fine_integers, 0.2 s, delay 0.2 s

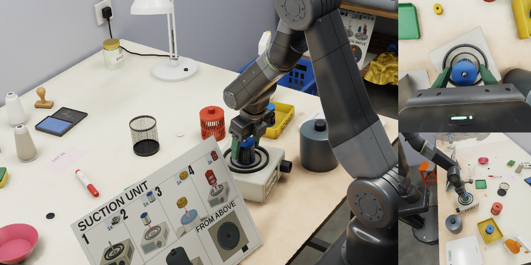R 517 -127 116, 24 -3 -97, -13 -99 0, 70. Camera -373 1040 1157, 56 -62 -56, -78 -63 -8
51703,-12732,11564,30989,-2095,3788,6999

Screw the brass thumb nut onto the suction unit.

51752,-12750,15509,30992,-2094,3771,4799
